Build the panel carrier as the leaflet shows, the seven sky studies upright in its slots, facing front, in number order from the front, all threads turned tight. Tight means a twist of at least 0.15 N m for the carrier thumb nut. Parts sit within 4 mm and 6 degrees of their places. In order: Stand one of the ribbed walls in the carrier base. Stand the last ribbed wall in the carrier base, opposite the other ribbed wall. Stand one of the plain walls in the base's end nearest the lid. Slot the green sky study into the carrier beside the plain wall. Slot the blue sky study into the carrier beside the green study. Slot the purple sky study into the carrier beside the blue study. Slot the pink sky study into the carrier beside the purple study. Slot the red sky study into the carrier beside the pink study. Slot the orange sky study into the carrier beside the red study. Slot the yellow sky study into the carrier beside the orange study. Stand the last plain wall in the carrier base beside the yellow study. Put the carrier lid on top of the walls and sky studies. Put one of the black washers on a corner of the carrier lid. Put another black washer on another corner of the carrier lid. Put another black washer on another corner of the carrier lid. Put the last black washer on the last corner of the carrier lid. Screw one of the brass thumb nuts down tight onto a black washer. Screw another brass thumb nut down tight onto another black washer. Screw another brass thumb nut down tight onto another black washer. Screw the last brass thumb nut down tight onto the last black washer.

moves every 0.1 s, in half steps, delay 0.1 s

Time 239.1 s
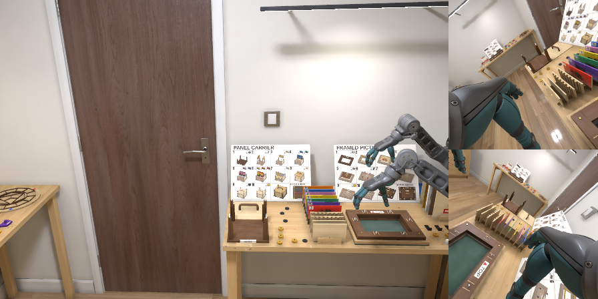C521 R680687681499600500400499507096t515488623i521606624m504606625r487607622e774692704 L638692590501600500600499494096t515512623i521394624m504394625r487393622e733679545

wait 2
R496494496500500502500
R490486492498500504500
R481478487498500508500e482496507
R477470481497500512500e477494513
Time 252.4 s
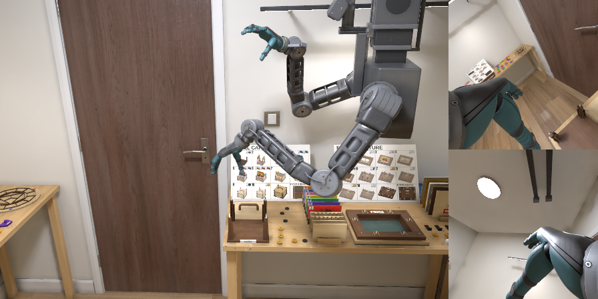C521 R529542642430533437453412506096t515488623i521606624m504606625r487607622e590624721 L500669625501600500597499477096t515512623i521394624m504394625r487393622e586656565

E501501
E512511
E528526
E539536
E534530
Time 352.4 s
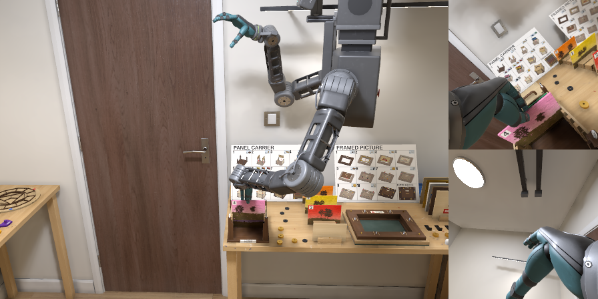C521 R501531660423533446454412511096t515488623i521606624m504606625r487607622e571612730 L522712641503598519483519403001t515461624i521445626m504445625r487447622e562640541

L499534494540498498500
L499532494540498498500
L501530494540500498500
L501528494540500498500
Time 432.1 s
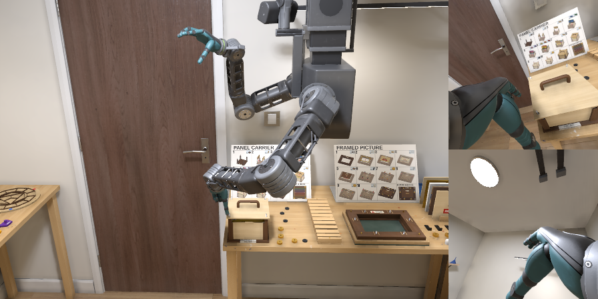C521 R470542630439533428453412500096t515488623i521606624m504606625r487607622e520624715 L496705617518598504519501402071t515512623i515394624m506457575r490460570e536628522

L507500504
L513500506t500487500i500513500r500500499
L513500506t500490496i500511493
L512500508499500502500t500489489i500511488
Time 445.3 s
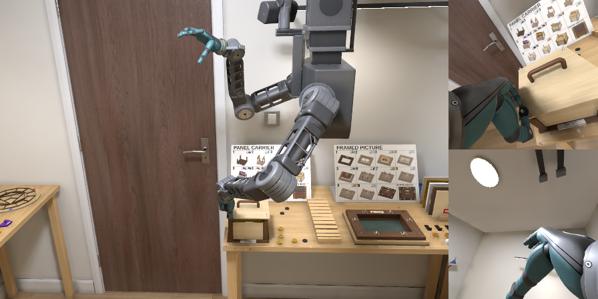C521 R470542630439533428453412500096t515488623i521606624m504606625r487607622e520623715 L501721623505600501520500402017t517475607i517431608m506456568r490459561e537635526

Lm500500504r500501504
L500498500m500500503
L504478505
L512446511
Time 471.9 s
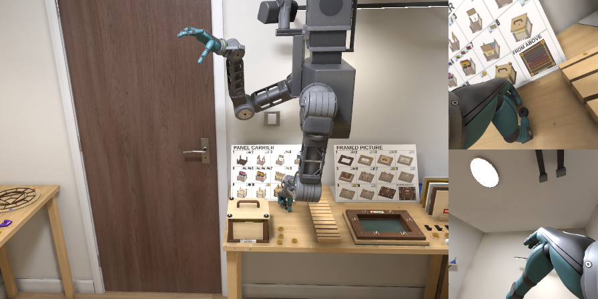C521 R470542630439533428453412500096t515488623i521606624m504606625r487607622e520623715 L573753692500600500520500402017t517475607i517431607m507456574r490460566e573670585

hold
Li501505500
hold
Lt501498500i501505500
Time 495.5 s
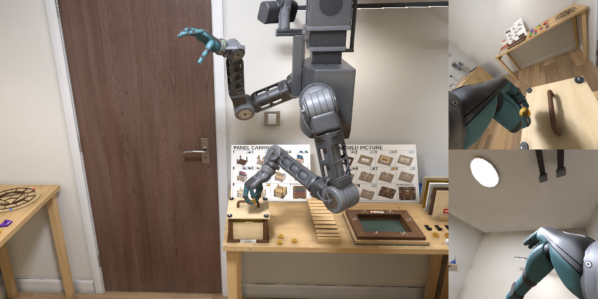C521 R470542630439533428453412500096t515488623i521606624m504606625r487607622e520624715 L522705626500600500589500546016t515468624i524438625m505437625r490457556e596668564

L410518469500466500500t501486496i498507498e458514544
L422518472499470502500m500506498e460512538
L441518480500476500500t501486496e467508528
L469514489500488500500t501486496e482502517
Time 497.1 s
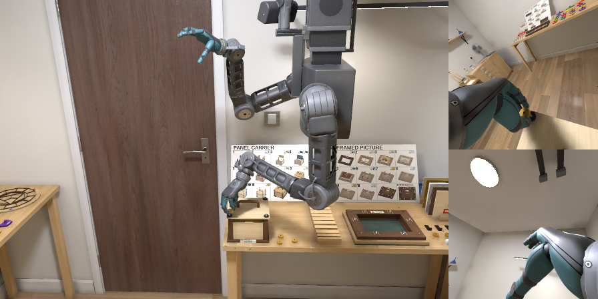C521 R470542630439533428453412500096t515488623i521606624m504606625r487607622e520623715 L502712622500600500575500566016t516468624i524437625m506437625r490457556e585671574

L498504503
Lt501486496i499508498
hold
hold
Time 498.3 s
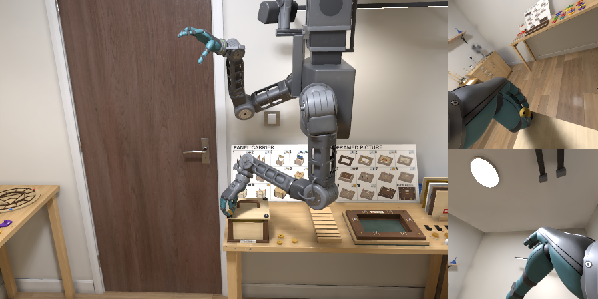C521 R470542630439533428453412500096t515488623i521606624m504606625r487607622e520624715 L501715623500600500575500566017t515469624i524438625m506437625r490457556e585671575

hold
L500498500t502486496i498507498
hold
hold
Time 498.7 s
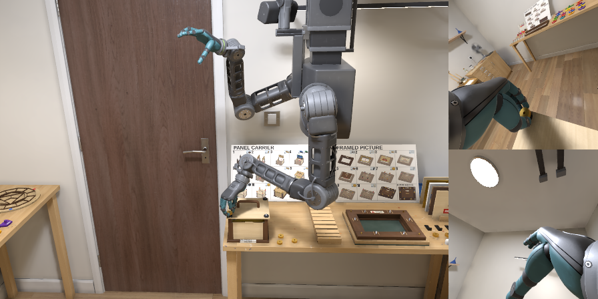C521 R470542630439533428453412500096t515488623i521606624m504606625r487607622e520624715 L501715623500600500575500566017t515469624i524438625m507437625r490457556e585671575

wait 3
L502500501t501488496i499506498m500506497
L503502499500510500500t501489497m500505498
L503502499500546500500t501490497i499505498
L501502498500586500500t501489497i499506498
L503502499500608500500t501488496i499507498m499507497e475472362
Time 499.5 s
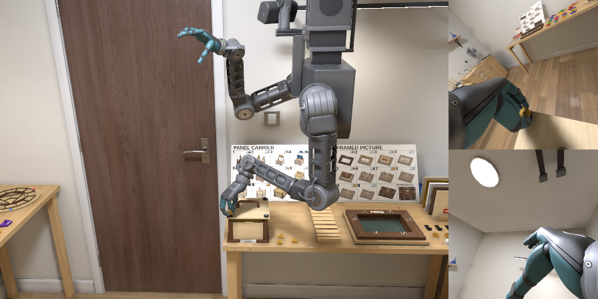C521 R470542630439533428453412499096t515488623i521606624m504606625r487607622e520623715 L501715623500600500584500555017t516469624i524437625m507437625r490457556e585671570

L503502499500614500500t501486496
L503502499500614500500t501485495i498508498m500508497
L502502501500614500500t501484495i498509497
L502502501501612498500m500508497e401422397
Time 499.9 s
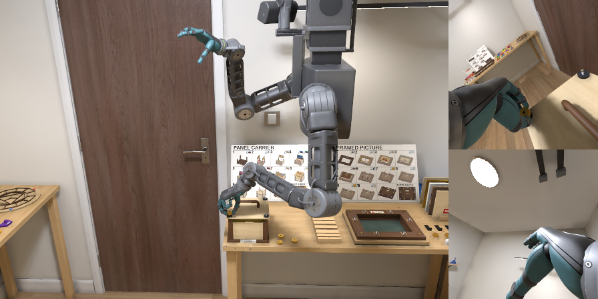C521 R470542630439533428453412500096t515488623i521606624m504606625r487607622e520624715 L501715623499600499595500468016t516468624i524437625m506437625r490457556e573659536

L503504502501606498500t501484495
L503504499501598498500i499508498
L503502499501590498500
L503502499499584497500
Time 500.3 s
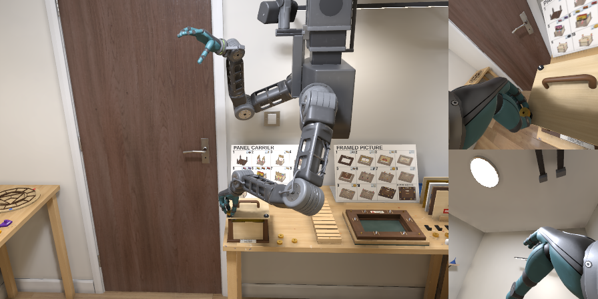C521 R469542630439533428453412500096t515488623i521606624m504606625r487607622e520624715 L501715622499600500547500412016t515468624i524438625m506437625r490457556e552643524

L502504501498584499500e420456509
L502504501498586499500t501486496e417458519
L503504499499588497500i499507498m501507498
L503504499499596497500t501487496
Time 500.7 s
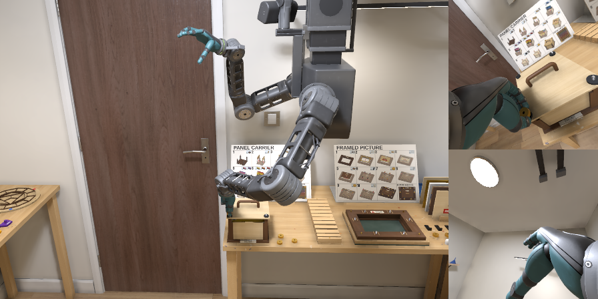C521 R470542630439533428453412500096t515488623i521606624m504606625r487607622e520624715 L501715622499600499495499400016t515468624i524438625m506437624r490457556e539636526

L503504499498604499500t501488496i499506498m500506498e440502564
L502504501498610499500t501489497
L502504501498614499500
L502504501497614501500t501487496
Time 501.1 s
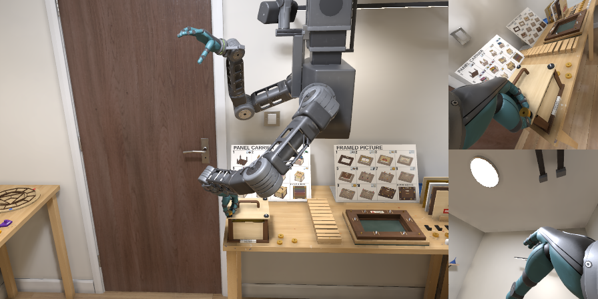C521 R469542630439533428453412500096t515488623i521606624m504606625r487607622e520623715 L501715622499600501430500429016t515469624i524438625m506437625r490457556e526636538

L502504501496614499500t501486496e447490592
L502502501496616499500
L502502501497602501500t501485496
L502502501497560501500i498507498
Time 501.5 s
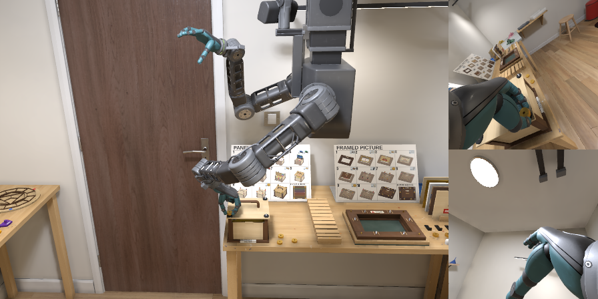C521 R469542630439533428453412500096t515488623i521606624m504606625r487607622e520623715 L501715622500600501400500504016t516469624i524438625m506437625r490457556e515634556

Lt501486496
L502502501497504501500t500487496i499506498
hold
Lt500492498i499504499m500504499
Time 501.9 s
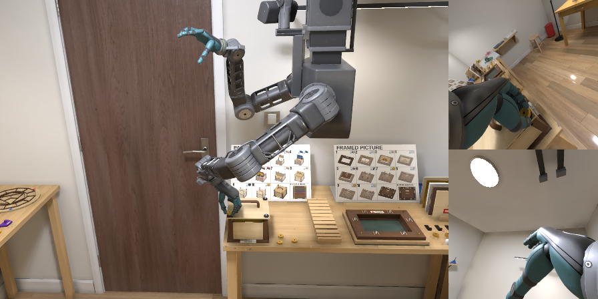C521 R470542630439533428453412500096t515488623i521606624m504606625r487607622e520623715 L501715622500600500405500530016t516469624i524438625m506438625r490457556e513633561

Lt500498500i499501500m500501500
L500502500499484502500t500502500i500498500m500498500
L500502500500442500500t500503500i500496500m500496500
L501502498502404501500t500504500i500496500m500496500e530512434
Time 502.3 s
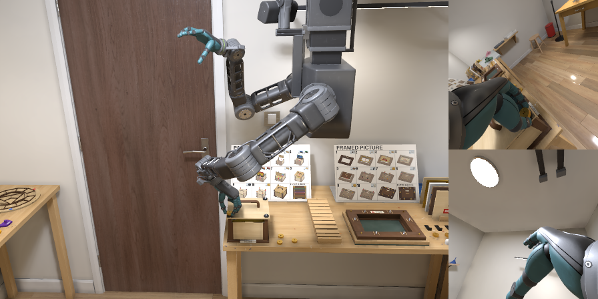C521 R470542630439533428453412500096t515488623i521606624m504606625r487607622e520623715 L501715622500600500402500522020t516470625i524436625m506436625r490457556e515634558

L502500497502388501500
L501498498502386501500m500499500
L503500499503386499500t500502500r500502504e556506413
L502500501503386499500t500501500i500499500m501499500r500503506
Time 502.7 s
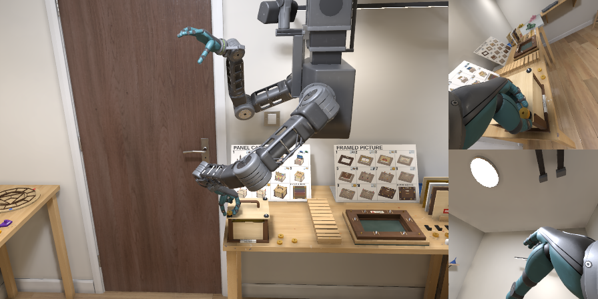C521 R470542630439533428453412500096t515488623i521606624m504606625r487607622e520623715 L501715622499600499411499454026t516474625i523433625m506433625r490457556e522636545

L502500501503388499500r500502508
L503500502503392499500
L503498502503398499500r500500504e564504444
L503496502504404501500e581530463
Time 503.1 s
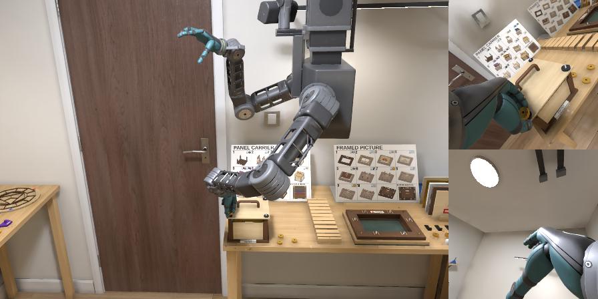C521 R470542630439533428453412500096t515488623i521606624m504606625r487607622e520623715 L501715622500600499472499404028t515475625i523432625m507432625r490460564e534635529

L502498504503410502500e595550480
L503500502502412501500
L501498503502412501500
L499498502502408501500r500500501e594566532
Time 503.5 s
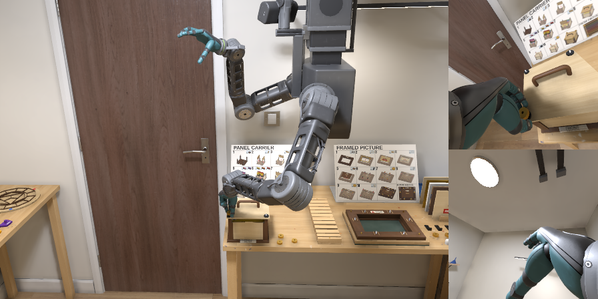C521 R470542630439533428453412500096t515488623i521606624m504606625r487607622e520623715 L502715622501600500544499410028t515475625i523432625m507432625r490460565e555646525

L499498504501400503500
L499500502499390502500
L497498501499386502500e594576607
L497498501499384502500
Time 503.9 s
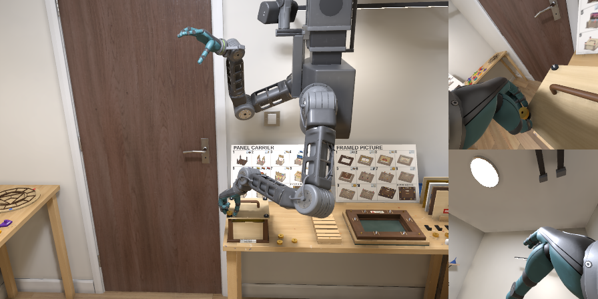C521 R470542630439533428453412500096t515488623i521606624m504606625r487607622e520623715 L502715623501600500588499453028t515475625i523432625m507432625r490460566e571658535

L497498498499382502500t500497500i500502500m500502500
L498498499499382502500t500494500i500504500m500504500e538538641
L500498500499384502500i500504500m500504500e498524624
L497496501499418502500i500504500m500499500
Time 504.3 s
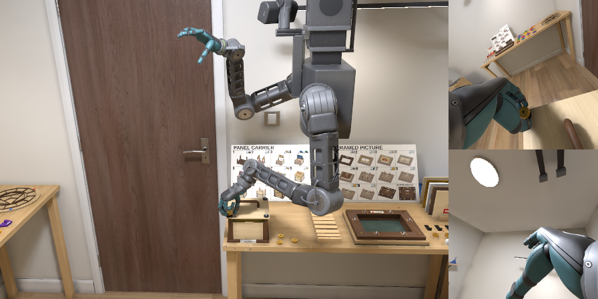C521 R470542630439533428452412499096t515488623i521606624m504606625r487607622e520623715 L502716623501600501594499534024t516472625i524434625m507433625r490460566e584669562

L500498500497464501500t500495498i500502499m500502499r500500499
L502500497497522501500t501484495i499507498m499508497r500500497
L502500497497574501500t502483494m499509497
L501500496499604502500i498508498r500500497
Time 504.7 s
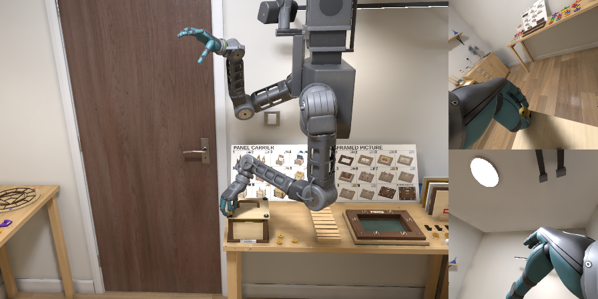C521 R470542630439533428453412499096t515488623i521606624m504606625r487607622e520623715 L501715624500600500581500559018t515468624i524435625m506434625r490460565e583671570

L499500497500614500500t500482493i498510497m500508497r500500497
L499500497500614500500t500480492i498511496m500509496
L499500497500614500500t500477491i498512496m500511496r500500497
L500500500500612500500t500475489i498513495m500512495r500499497
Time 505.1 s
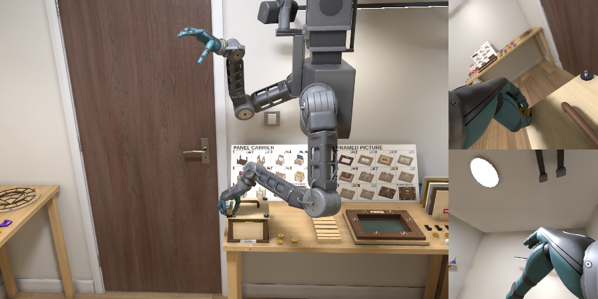C521 R470542630439533428453412500096t515488623i521606624m504606625r487607622e520624715 L502716623500600499599500484016t517466623i523436625m505436624r490460561e577663544

L500500500500608500500
L500500500501602498500t500476490i499512496m500511495r500499497
L500500500501592498500t501477490r500499498
L500500500501586498500
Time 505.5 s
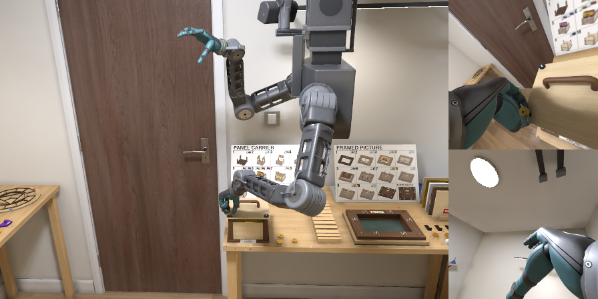C521 R470542630439533428453412500096t515488623i521606624m504606625r487607622e520624715 L502716622500600499558499419015t515466623i523437624m505436624r490459558e558648526

L499500502501586498500t501479492i498510497m501510496r500499499e417450502
L499500502501584498500t500482494i498508498m501509497r500499499e415454515
L499500502500586500500t500480492i498509497r500499499e421464529
L499500502500594500500
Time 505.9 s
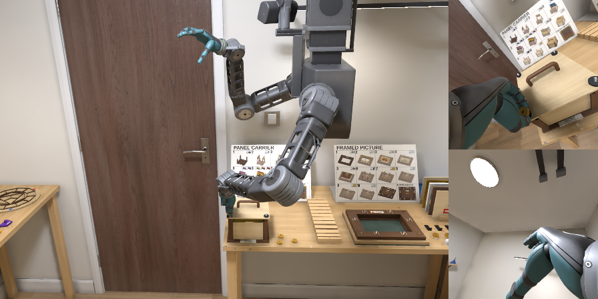C521 R470542630439533428453412500096t515488623i521606624m504606625r487607622e520624715 L501716622499600500493499400016t515467623i524437625m506436624r490458556e536635527

L499500502498602499500t500481493i499508497
L501500503498608499500
L501500503498612499500
L502500504498614499500t501480492i498509497m500510496e439496591
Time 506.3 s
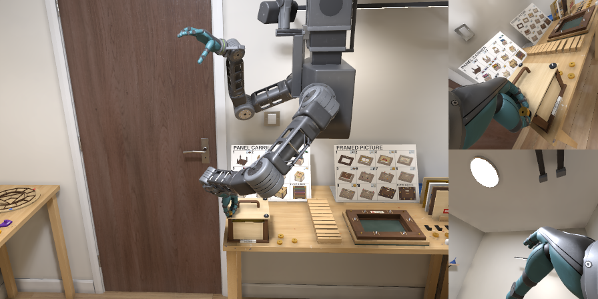C521 R470542630439533428453412500096t515488623i521606624m504606625r487607622e520624715 L501715622499600500427500432016t515467623i524437624m506435625r490457556e524636541

L502500504496616499500
L502500504496616499500e450486592
L502500504497610501500e457480582
L502500504497574501500t501477491i498509497
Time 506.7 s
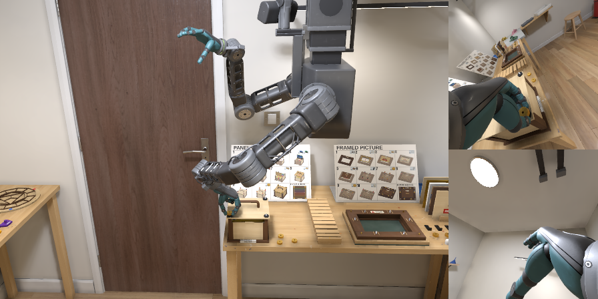C521 R469542630439533428453412500096t515488623i521606624m504606625r487607622e520623715 L500715622500600501400500508016t515467623i524438624m506436624r490457556e513632559

hold
hold
hold
L503498502t500487496i499506499m500506498
L503496502500492500500t500499500i500501500m500501500
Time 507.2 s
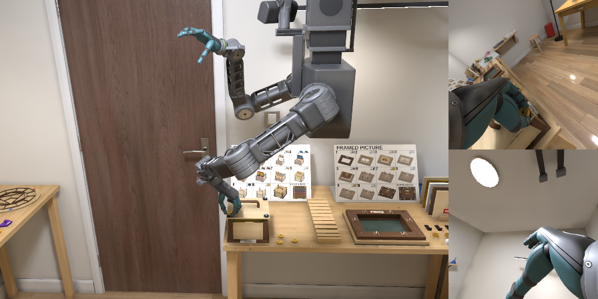C521 R470542630439533428453412500096t515488623i521606624m504606625r487607622e520623715 L500715622500600500405500530016t516467623i523437624m506436624r490457556e512632562

L504498501500452500500t500502500i500498500m500498500
L504498501500410500500t500503500i500497500m500497500e525510437
L503498499500390500500
L502500497503386499500i500499500m500499500
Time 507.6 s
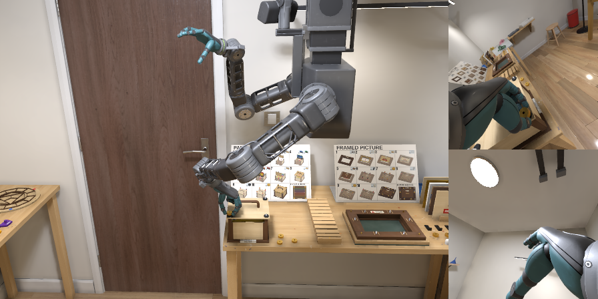C521 R470542630439533428453412500096t515488623i521606624m504606625r487607622e520624715 L501715623500600499401500487023t515472624i524435625m506434624r490457556e517633551

L504502498503386499500i500501500e555504407
L503500499503386499500m500501500
L500498500502388501500
L504500498502392501500
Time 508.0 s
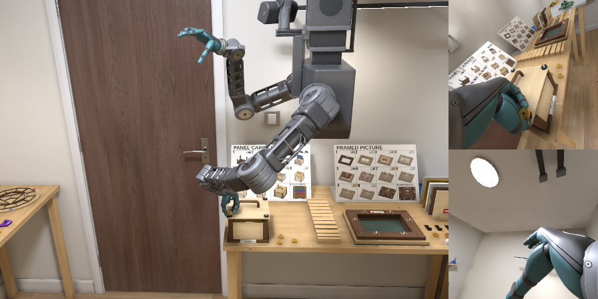C521 R470542630439533428453412500096t515488623i521606624m504606625r487607622e520624715 L501715622500600499434499424023t515472624i524435625m506433624r490457556e525634537

L504500501503398499500t500501500i500499500m500499500r500501502e567508444
L503500502504406501500t500502500r500501504e581532463
L502500504503412502500e595554480
L502500501502414501500i500499500r500501504e600562495
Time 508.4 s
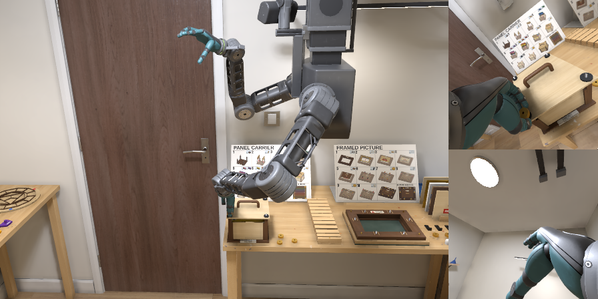C521 R470542630439533428453412500096t515488623i521606624m504606625r487607622e520623715 L502715622501600499503499400024t515472624i524435625m506433625r490458558e539636525

L502502501502414501500t500501500i500498500m501499500r500501505
L499502502501410503500r500501505
L499500502499402502500m500499501
L499500502499394502500
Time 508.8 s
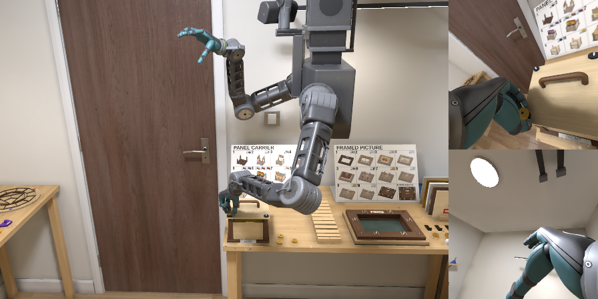C521 R470542630439533428453412500096t515488623i521606624m504606625r487607622e520623715 L502715623501600500561500421027t515474624i524433625m506432625r490459564e559648526

L498500499499388502500t500501500r500500501
L498498499499384502500
L498498499499384502500e572558637
L497500501499384502500t500497501i500503501m501506500r500500501
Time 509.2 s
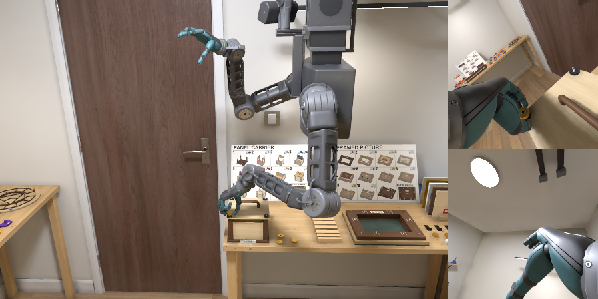C521 R470542630439533428452412499096t515488623i521606624m504606625r487607622e520623715 L502715623501600501600499497028t515474624i524432625m506431626r490459565e582667552

L497500501497384501500e507530633
L502498501497404501500t500496500i500504500e486516599
L500496500497450501500i500502499m500503498
L503500499497506501500t501489497i499506498m499507497r500500498
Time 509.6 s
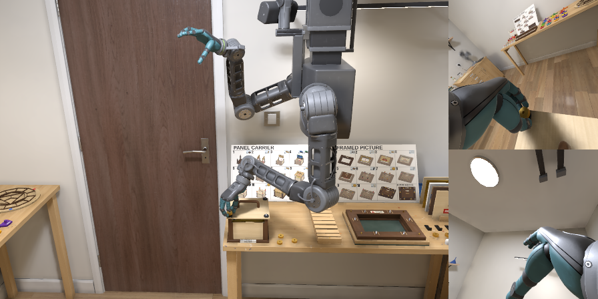C521 R469542630439533428453412500096t515488623i521606624m504606625r487607622e520623715 L501715623500600501577499564021t515471624i524435626m507435626r490459566e583671573

L503502499497562501500t502481493i498510497m499511495r500500497
L502502497497598501500t503473489i498515495m499515493e497480387
L502500497500610500500t502474489r500500497
L501500498500614500500i498515495m500514494r500500497
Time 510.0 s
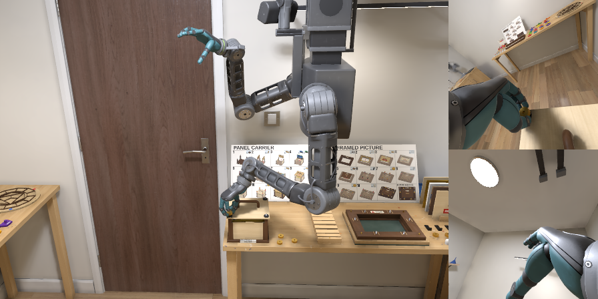C521 R470542630439533428453412500096t515488623i521606624m504606625r487607622e520624715 L501716623500600499595500531016t517467623i524436625m506437625r490459564e582669560

L500500500500616500500t500476490e428436370
L502500501500614500500t499477491i497514496r500500497
L502500501500608500500t500479492i498512496m499512495
L503502502501602498500t500482494i498510497m499510496r500499497
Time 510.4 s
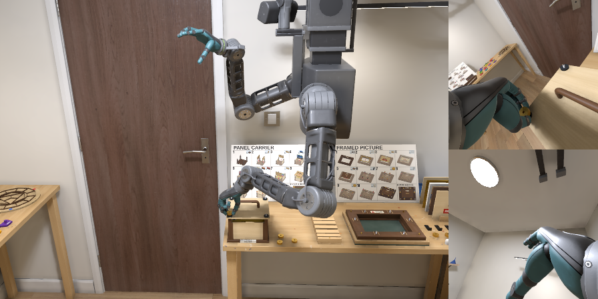C521 R469542630439533428453412500096t515488623i521606624m504606625r487607622e520624715 L501715623500600499587500450015t516467623i524437625m506437625r490459560e569657534

L502502501501594498500t500485495i499508497m500509497r500499497
L500500500501586498500t500488496i499506498m501508497
L500500500501584498500t500488496i499505498r500499498
L502502501499584497500t500489497i499505499e417454512
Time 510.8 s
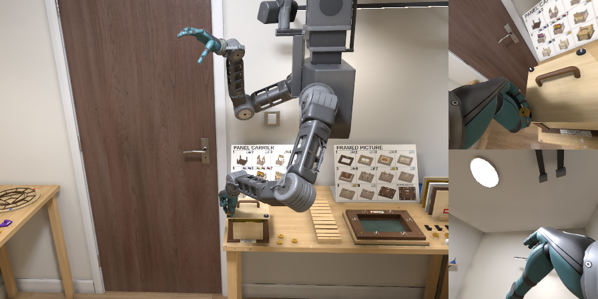C521 R470542630439533428453412500096t515488623i521606624m504606625r487607622e520624715 L501715622499600499535500406016t515468624i524438625m506437625r490458557e550642524

L502502501498586499500t501485495i498507498m500509497r500499499e419460523
L500500500498592499500t502482494i498508498m499510496r500499500
L500500500499598497500
L500502500499606497500
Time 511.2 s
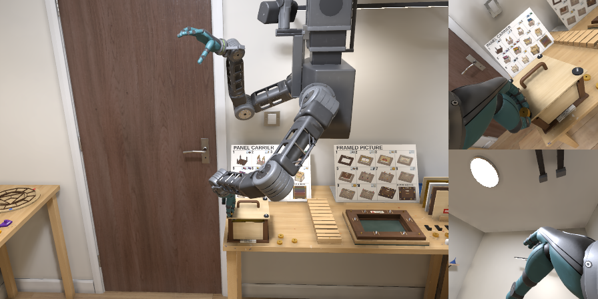C521 R470542630439533428453412500096t515488623i521606624m504606625r487607622e520624715 L501715622499600499464499407016t515468624i524438625m506437625r490457555e531635532

L502502501500612500500t501483494e439502580
L501500503500614500500
L501500503497614501500
L501500503497614501500
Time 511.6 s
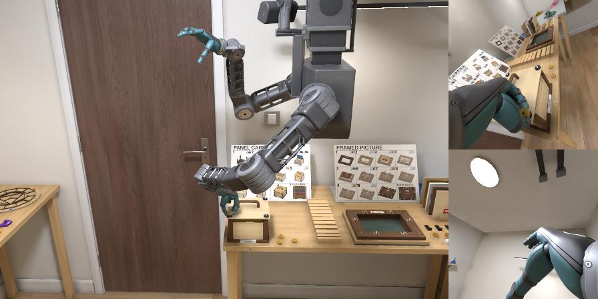C521 R469542630439533428453412500096t515488623i521606624m504606625r487607622e520624715 L501715622500600501408500462016t516468624i523438625m505438625r490457556e519635549

L501500503497614501500t499483494m501508497e453476584
L501500503497586501500
L501500503497540501500
L502500501499510502500t499485495i499507497m500507497
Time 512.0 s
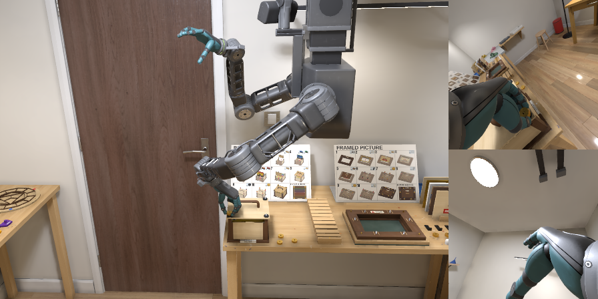C521 R470542630439533428453412500096t515488623i521606624m504606625r487607622e520623715 L501715622500600500404500529016t516469624i524438625m506438625r490457556e512632562

Lt499487496i499506498m500506498
Lt498490497i499504498m500504498
Lt499495499i499502500m500502499
L500498500500498500500t500500499i500500501m500500499
L500498500500470500500t500502500i500498500m500498500
